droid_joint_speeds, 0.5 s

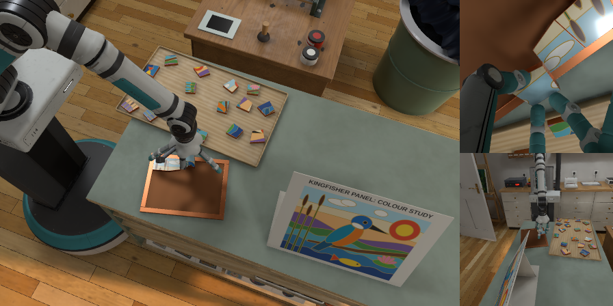R joints -10 37 103 0 41 -91, 586 98 54, -1 0 -100, -18 98 0, 33, tips 0 -24 147, 112 -36 129, 13 20 149, -14 22 149, -112 -36 129. Torso joints 683. Base. Camera 847 -332 1113, -12 42 -90, 94 35 4

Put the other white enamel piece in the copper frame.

[0.05, 0.04, -0.04, -0.01, 0.00, -0.12, 0.88, 0.000, 0.000, 0.000, 0.000, 0.000, 0.000, 0.000, 0.000, 0.000, 0.000, 0.000, 0.000, 0.000, 0.000, 0.000, 0.000, 0.000, 0.000, 0.000]
